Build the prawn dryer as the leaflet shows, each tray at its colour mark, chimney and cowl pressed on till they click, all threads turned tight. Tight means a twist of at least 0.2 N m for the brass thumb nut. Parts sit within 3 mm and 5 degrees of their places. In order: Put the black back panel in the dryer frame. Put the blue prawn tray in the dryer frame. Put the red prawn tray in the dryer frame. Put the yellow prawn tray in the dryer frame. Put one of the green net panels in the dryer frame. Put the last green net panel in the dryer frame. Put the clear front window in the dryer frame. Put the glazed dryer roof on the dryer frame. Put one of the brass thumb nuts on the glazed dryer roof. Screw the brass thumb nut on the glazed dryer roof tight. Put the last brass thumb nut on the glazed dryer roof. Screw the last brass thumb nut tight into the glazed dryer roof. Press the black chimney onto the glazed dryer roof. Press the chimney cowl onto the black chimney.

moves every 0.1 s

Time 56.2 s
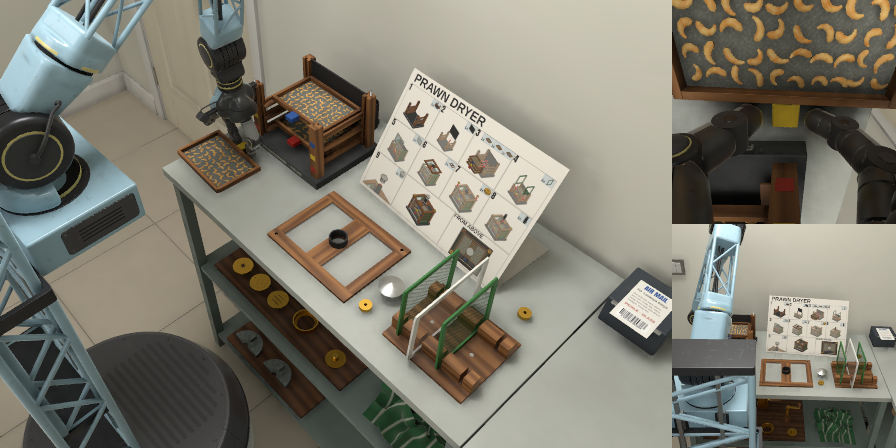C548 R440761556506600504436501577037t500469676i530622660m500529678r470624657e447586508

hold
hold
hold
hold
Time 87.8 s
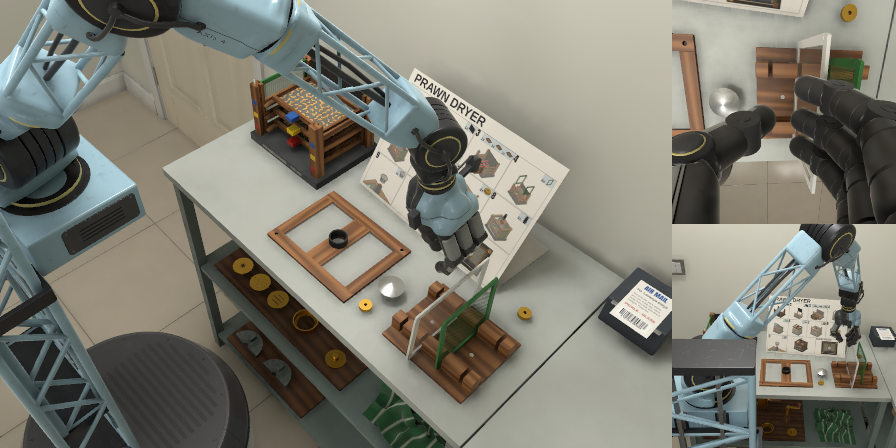C548 R549716428520598506566491426012t500481676i530517678m500516678r470517678e447574405

R530501445499500501500e509522472
R528501449e509522475
R518501466499500500500e505514485
Re501505496
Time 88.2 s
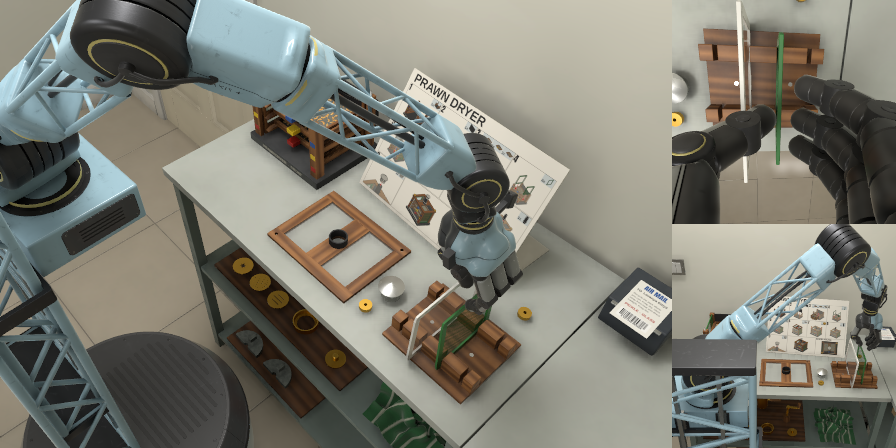C548 R559716410519598505567491426012t500481676i530517678m500516678r470516678e451583395

R500499500
hold
R500501500
R499509502499500499500
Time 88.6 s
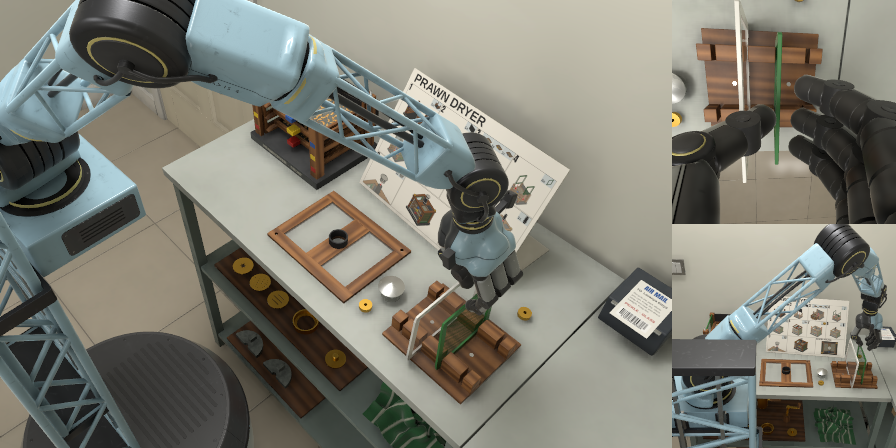C548 R559716410520598504566490426012t500481676i530517678m500516678r470516678e450583395

R497517504498500498500
R498522503
R499523501
R500519499
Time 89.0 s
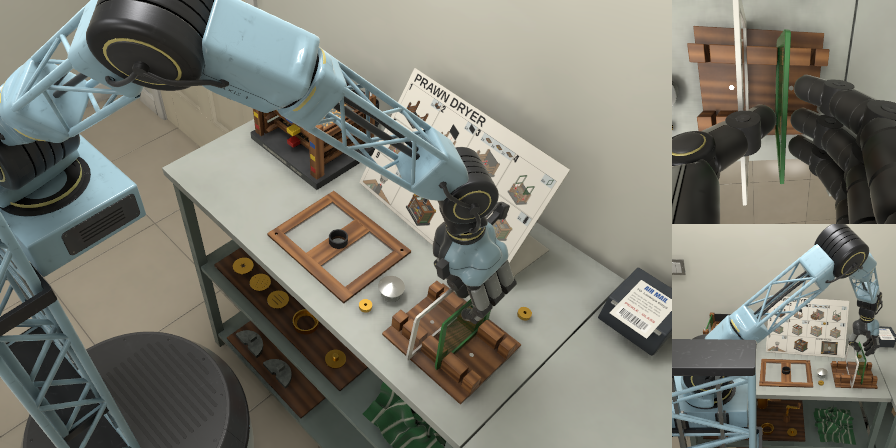C548 R558725411521598503566488426012t500481676i530517678m500516678r470516678e454585397

R500514499
R500507500
hold
hold
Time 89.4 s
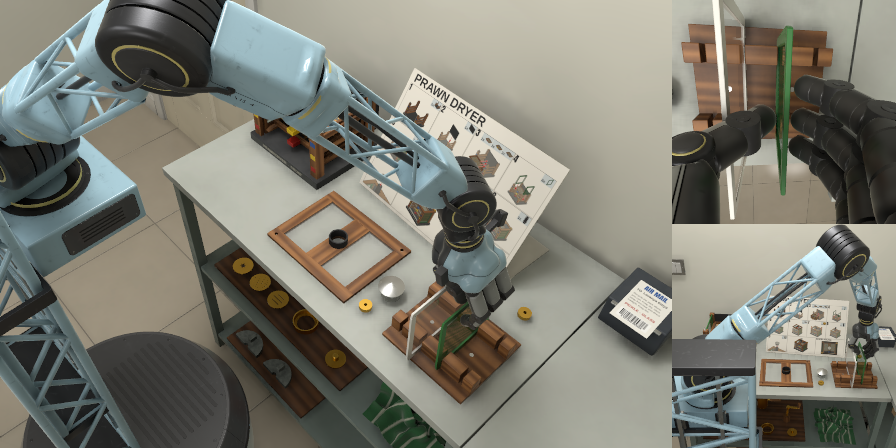C548 R558728411521598503566488426012t500481676i530517678m500516678r470516678e455587397

Rt500502500i500498500m500498500r500498500
Rt500505500i500495500m500495500r500495500
Rr500495500
Rt500505500i500495500m500495500r500494500
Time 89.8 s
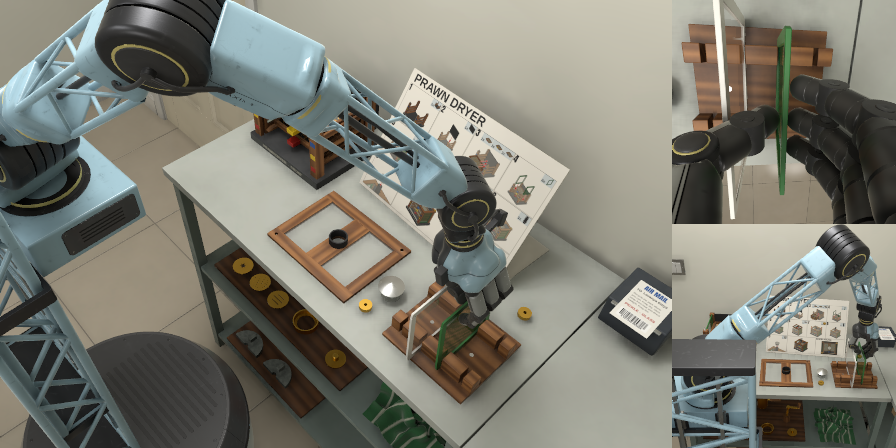C548 R558728411521598503566488426005t500485676i530513678m500512678r470512678e455587397

Rt500505500i500495500m500495500r500494500
Rt500502500i500495500m500495500
Ri500500499m500499499r500498499
Rt500511495i500496498m500495498r500494497
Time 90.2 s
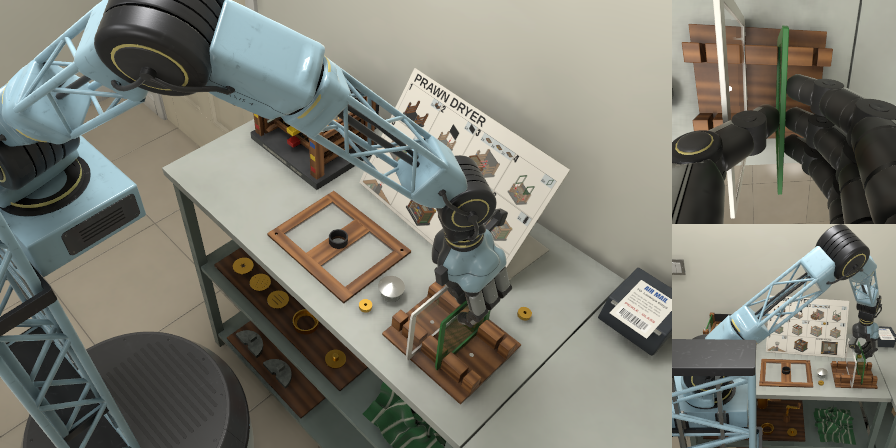C548 R558728411521598503566488426002t500485677i530510678m500510678r470510679e455587397

Rt500521489i500491495m500491495r500489494
Rt500528485i500487494m500486494r500485493
hold
Rt500526486
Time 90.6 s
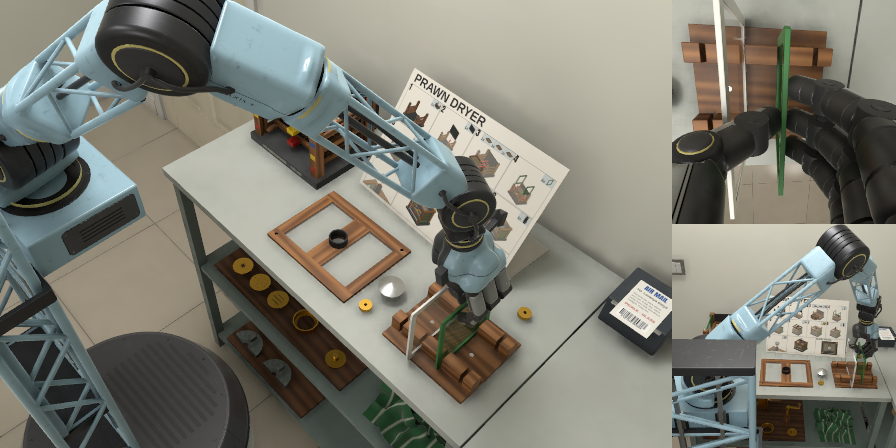C548 R558728411521598503566488426000t500488675i530509677m500509678r470509678e455587397

Rm500486494
hold
hold
R500490501e495496497
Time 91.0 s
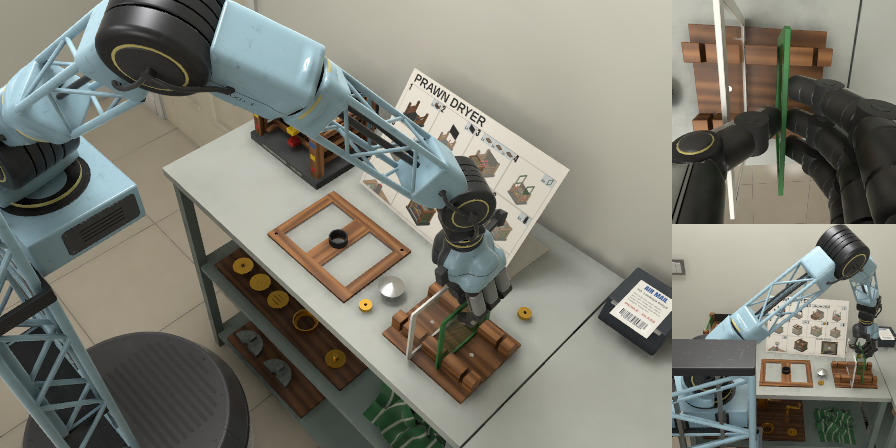C548 R558728411521598503566488426000t500488675i530509677m500509678r470509678e455587397

R499479501
R500467501
R503461503
R513457509
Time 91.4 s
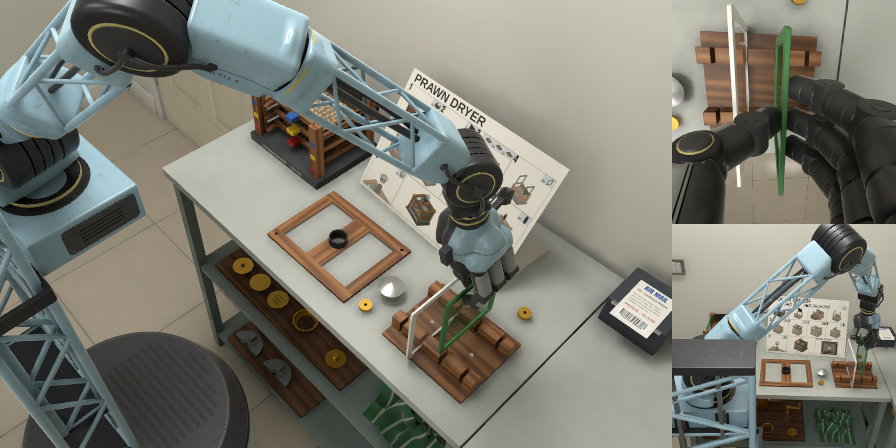C548 R559714412521598503566487426000t500488675i530509677m500509678r470509678e451581397

R523457514e500495508
R530458519e507501510
R532460521e510502513
R527461528e509500518
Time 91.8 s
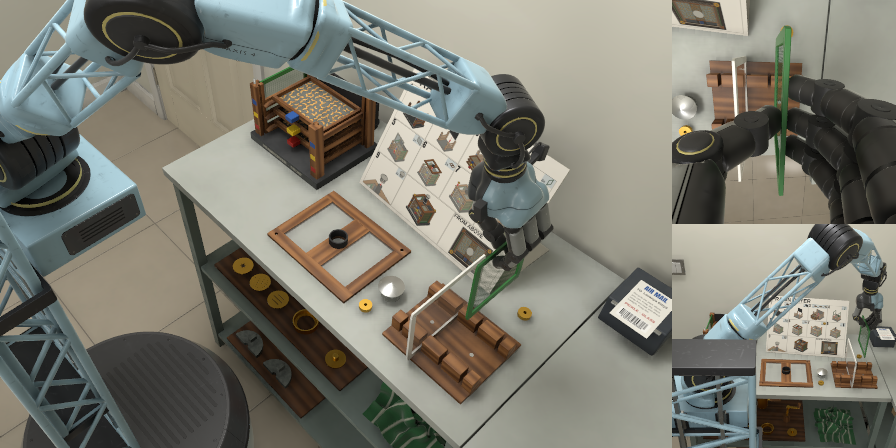C548 R571697420521598503566488426000t500488675i530509677m500509678r470509678e452580402

R518463536500501500500e506495520
R503470544
R490478548
R479486550
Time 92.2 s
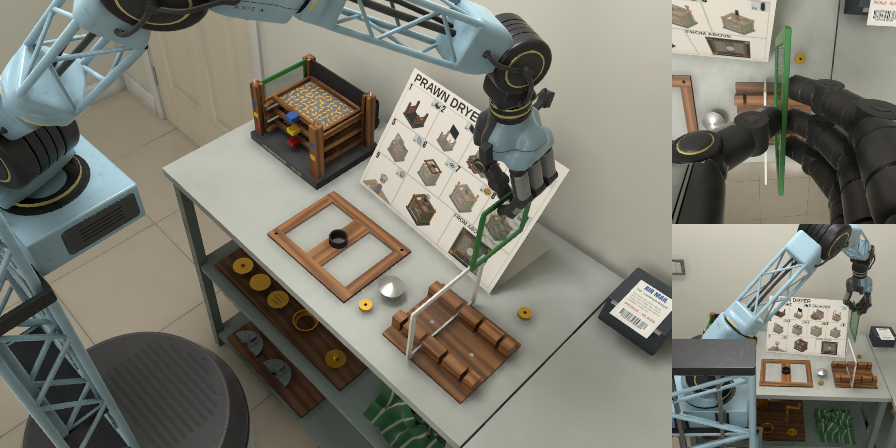C548 R571686438521598503566488425000t500488675i530509677m500509678r470509678e452576411

R474490549e485481521
R472492549e485482519
R471493548
R472492550
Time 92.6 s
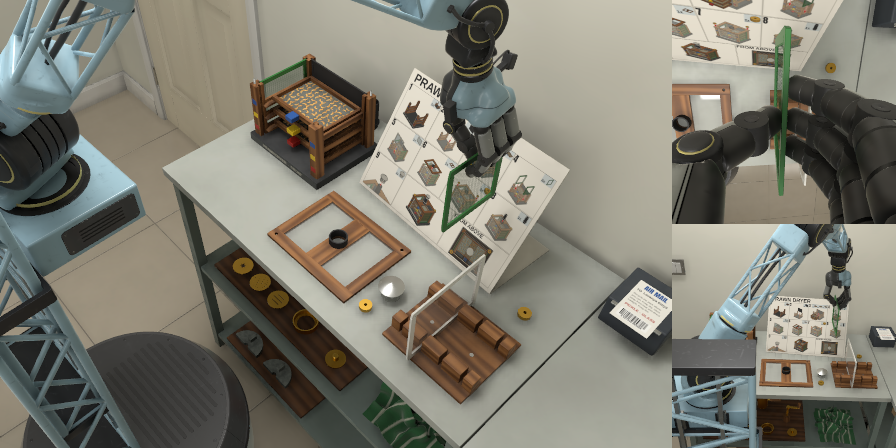C548 R561683456521598503565488425000t500488675i530509677m500509678r470509678e446568420

R472493550
R471493549e487487520
R471494548
R471494548
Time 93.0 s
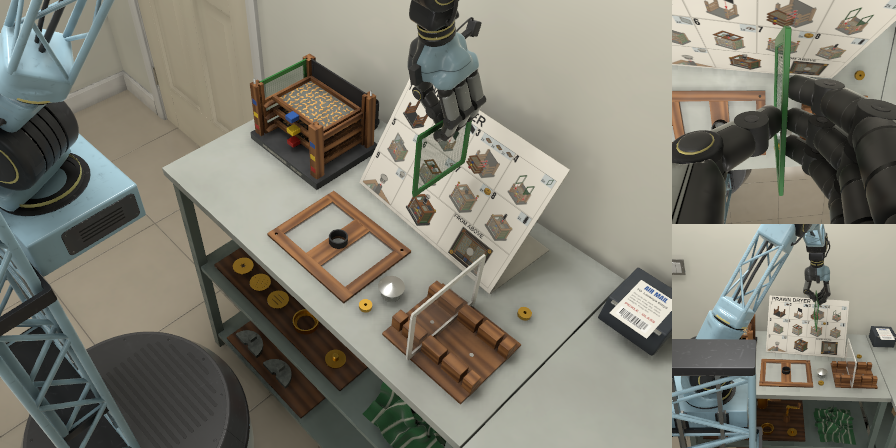C548 R548680479521598503566488425000t500488675i530509677m500509678r470509678e440562430

R470494548
R468495548e488490519
R468496547
R468497546
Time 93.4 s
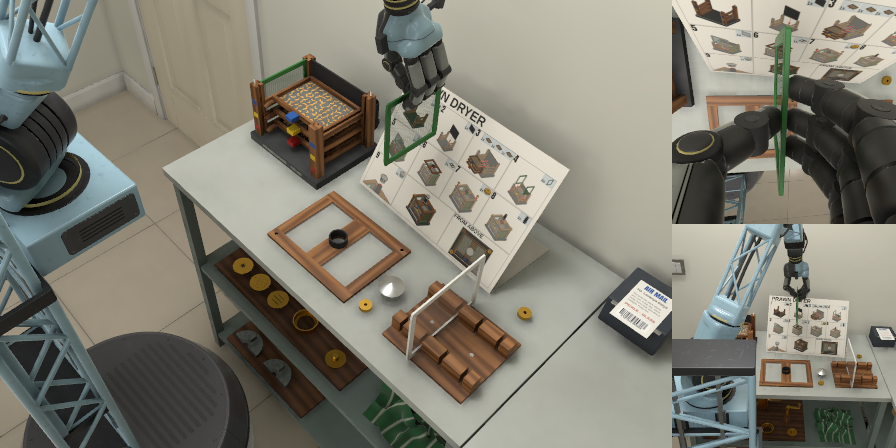C548 R535678499521598503565488425000t500488675i530509677m500509678r470509678e435557439

R467498547
R466499547e491495518
R466500545501500501500
R466500544
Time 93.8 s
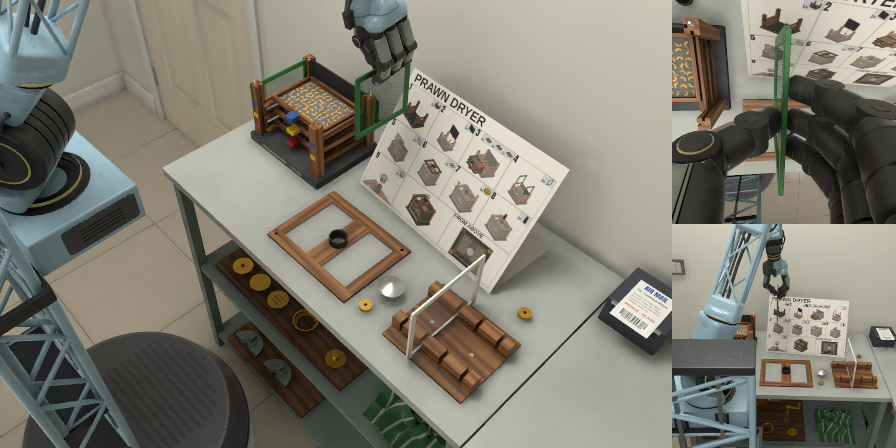C548 R521678518521598504565489425000t500488675i530509677m500509678r470509678e430555447

R465500545
R464500546e494497519
R466501543e496499517
R473507534e500501516
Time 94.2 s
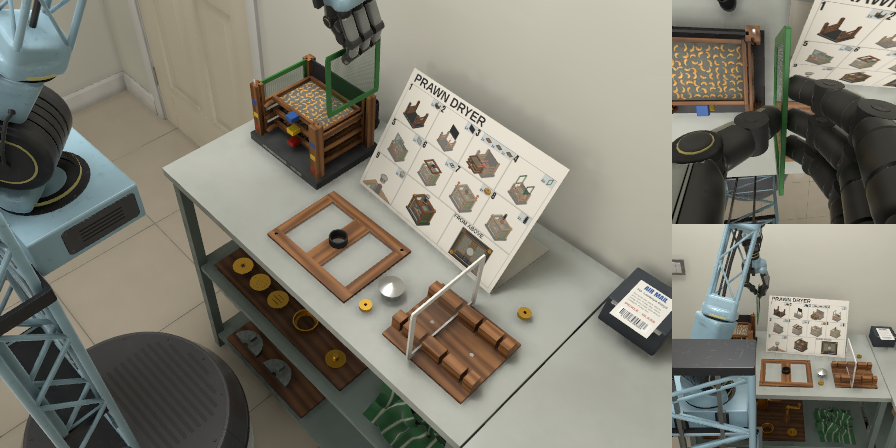C548 R506678536521598504566489425000t500488675i530509677m500509678r470509678e427553455

R481513525e503503513
R490510513e504503507
R497504504
hold
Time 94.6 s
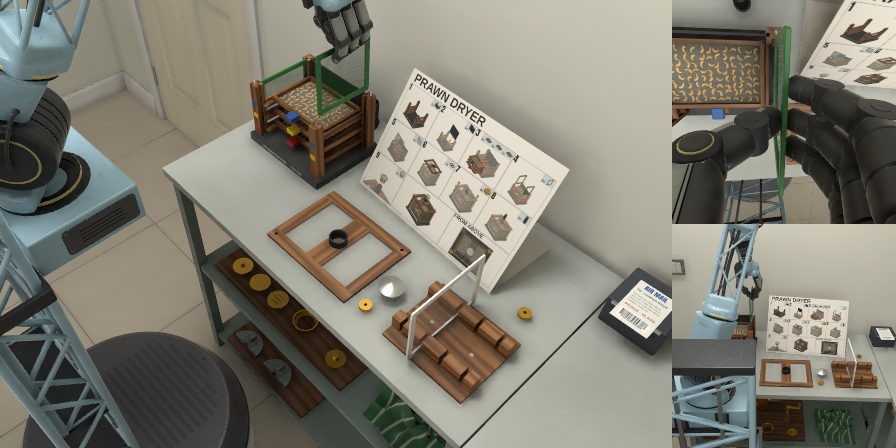C548 R502681541520598504566489425000t500488675i530509677m500509678r470509678e428554459

hold
hold
R500502500
R500504500
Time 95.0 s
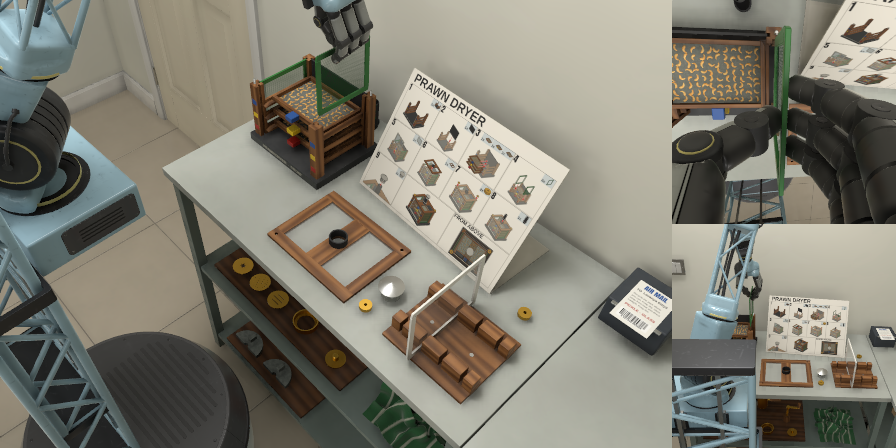C548 R502682541520598504566489425000t500488675i530509677m500509678r470509678e428554459

R500506500
R500506500i500488495m500486493r500485493
R500506500501499500500
R500506500
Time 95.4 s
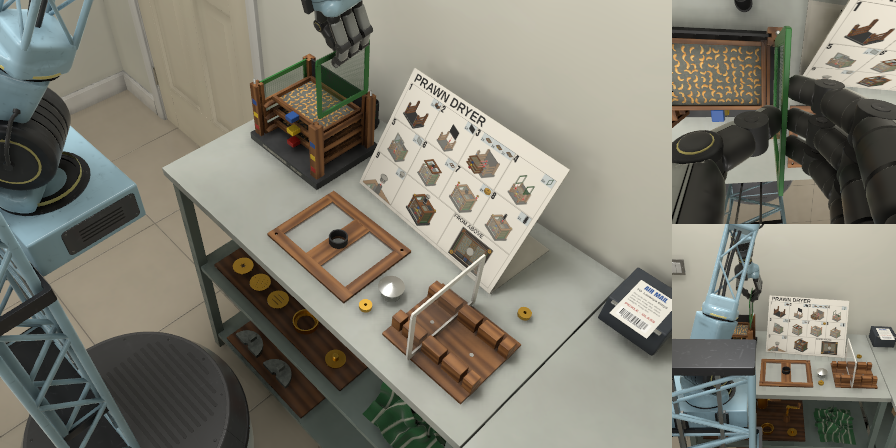C548 R502684541520598505566490426000t500488675i530510677m500509678r470509678e429555459

R500506499500499501500
R500505500
hold
hold
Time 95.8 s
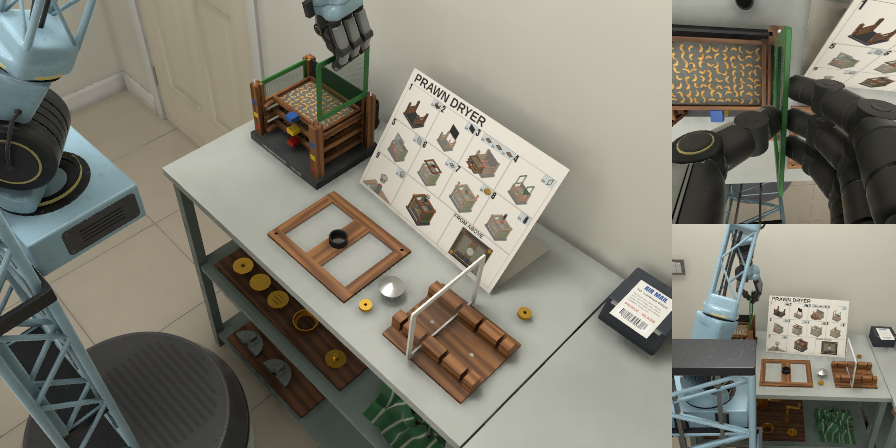C548 R502686541519598505567490426000t500488675i530510677m500509678r470509678e431556460

hold
R500500499
R500502499
R500504499
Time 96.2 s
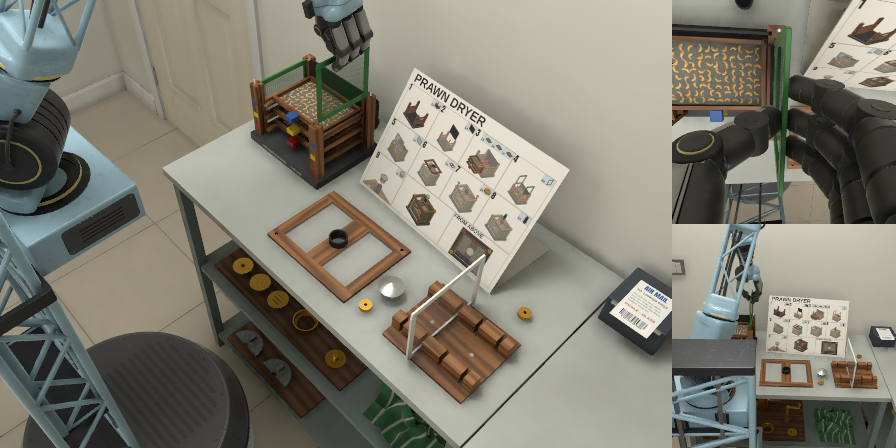C548 R502687541519598505567490426000t500488675i530510677m500509678r470509678e431556460

R500505500
R500506500
R500505500
R500505500
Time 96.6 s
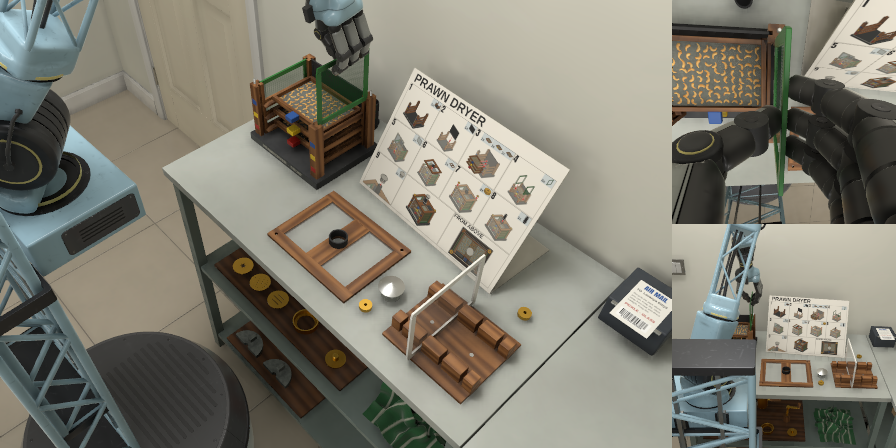C548 R502689541519598505567490426000t500488675i530510677m500509678r470509678e432556460

hold
hold
hold
R500509500
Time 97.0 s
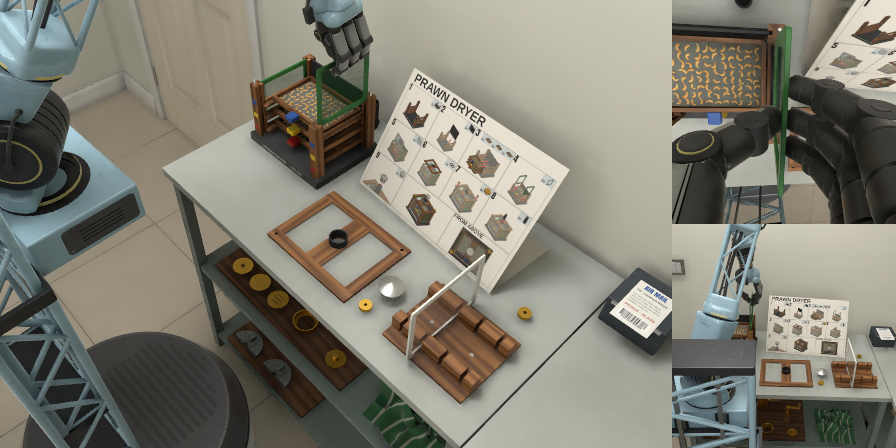C548 R502690541519598505567490426000t500488675i530510677m500509678r470509678e432556460

R500520500
R500530500e516510505
R500533500
R500536499501499500500
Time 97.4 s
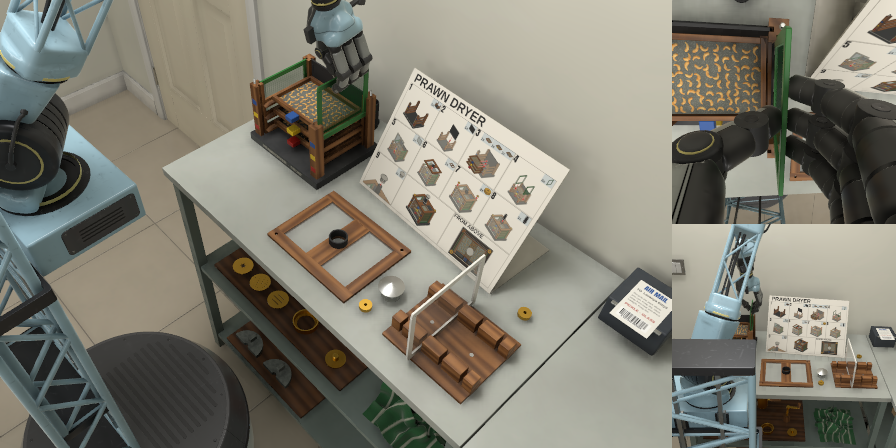C548 R503702541519598505567490426000t500488675i530510677m500509678r470509678e438560463

R500536500
R500536500
R499535500e516514514
R499533500e515514513
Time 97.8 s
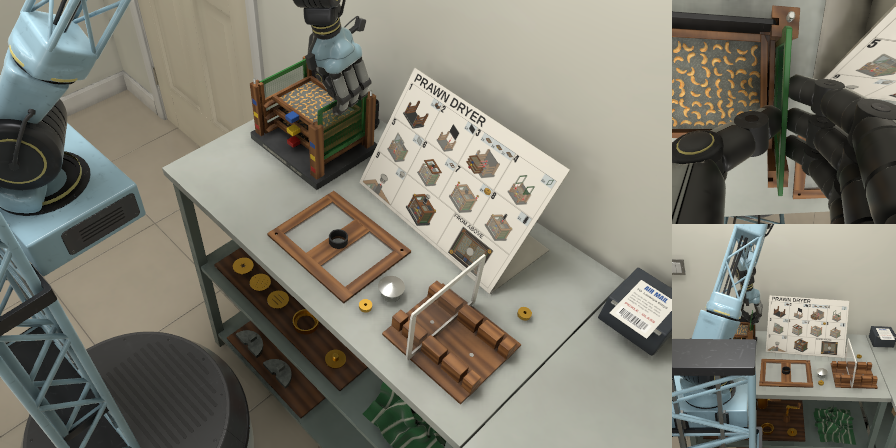C548 R503717541519598505567491427000t500488675i530510677m500509678r470509678e445566468

R499528500e512512512
R499519500e508509509
R500512500t500519490i500491496m500489495r500489495
R500505500t500507497i500497499m500496498r500496498
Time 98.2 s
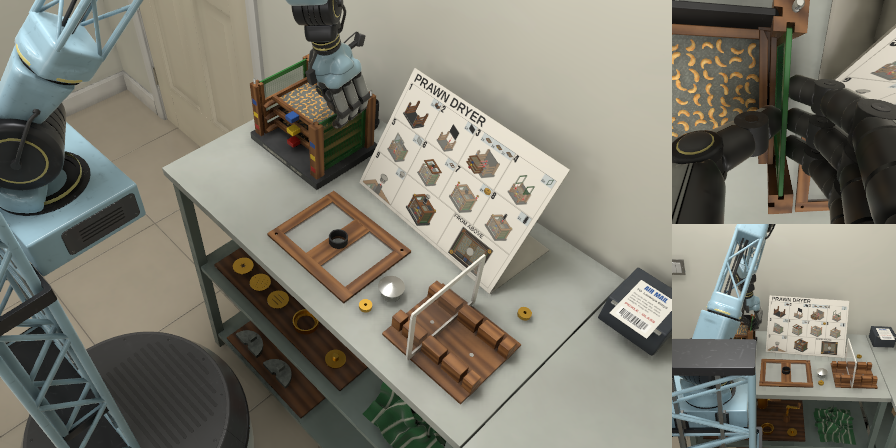C548 R503725541519598505568491427000t500488675i530510677m500509678r470509678e449570472

Rt500499500i500501500m500501500r500501500
hold
Rt500499500
Rt500499500i500501500m500501500r500501500
